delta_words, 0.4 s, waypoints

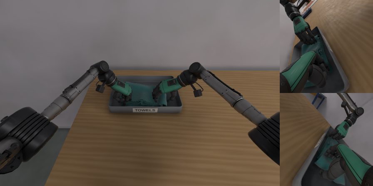R 119 484 480, -10 98 14, -100 -10 -1, 50, tips 15 15 124, 21 80 125, 4 81 125, -12 80 122, -28 83 109. L -84 500 470, -10 100 0, -99 -10 -4, 0, tips 21 -44 80, 18 -48 125, 6 -43 74, -10 -40 66, -22 -39 59. Base. Head 0 36. Camera 520, 0 67 74, 100 0 0

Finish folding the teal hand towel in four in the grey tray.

R down 3 open 4t500497501i499501500m500501500r500501500l500501500 L down 2t500500500i499500500m500500500r500500500l500500501 B500500500
